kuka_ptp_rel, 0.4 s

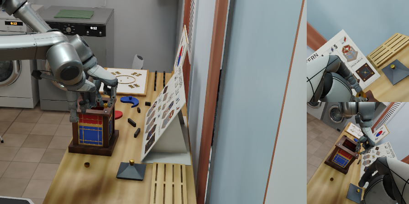R joints 49 81 -50 108 116 -60 -51, 562 -352 302, 0 0 -100, 17 99 0, 26, tips 15 21 122, 17 80 123, 7 47 80, -11 43 71. L joints 43 10 -58 104 7 -101 71, 583 -60 215, 0 0 -100, -100 0 0, 3, tips 16 -36 133, 17 -63 135, 7 -48 68, -11 -47 60. Torso joints 850. Base. Camera 848 -1397 842, -6 91 -41, 100 9 4

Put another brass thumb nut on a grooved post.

R: GRIP(25.8)
L: PTP_REL {A1 1.01, A2 1.69, A3 -2.86, A4 -0.67, A5 1.48, A6 2.07, A7 3.07}
L: GRIP(0.0)
